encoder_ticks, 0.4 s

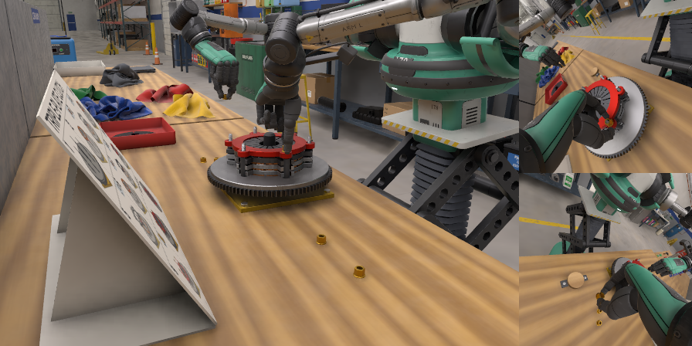R joints 87 60 -71 84 121 -107 -99, 450 -290 161, 0 1 -100, -64 76 1, 1, tips 16 35 124, 16 57 126, 7 45 63, -10 43 56, -22 42 50. L joints 114 45 -113 99 135 -61 -70, 449 84 120, 0 1 -100, 31 95 1, 9, tips 15 -30 124, 16 -64 126, 6 -43 73, -10 -41 64, -21 -39 58. Torso joints 235. Base. Camera 796 820 342, -35 -88 -32, -93 37 -1
3039,2730,1235,3004,3425,828,925,1,16,35,124,16,57,126,7,45,63,-10,43,56,-22,42,50,3346,2554,760,3170,3588,1359,1246,9,15,-30,124,16,-64,126,6,-43,73,-10,-41,64,-21,-39,58,235,0,0,2048

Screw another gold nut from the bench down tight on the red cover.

3057,2735,1222,3010,3434,829,927,0,17,48,120,18,43,121,6,44,63,-10,43,56,-21,41,51,3559,2618,549,3387,3354,1684,1861,8,14,-31,124,16,-63,126,6,-44,73,-10,-41,65,-21,-39,59,231,0,0,2048
